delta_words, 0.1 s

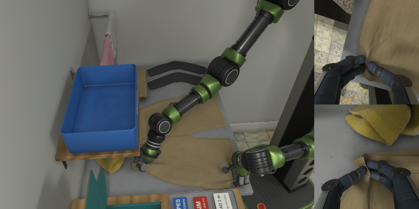R -113 982 672, -46 88 13, -5 -17 98, 1, tips 0 -8 142, 12 10 144, -12 11 144. L 295 984 587, 0 100 0, -30 0 95, 2, tips 0 9 142, 12 -11 145, -12 -10 144. Base. Camera 1001, -2 68 73, 100 3 0

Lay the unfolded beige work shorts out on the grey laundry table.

R left 1 down 2 away 4 tipaway 2 close 1t500506498i500495499m500494499 L down 1 away 3 tipaway 0 close 2t500496499i500504499m500504499 B500500500
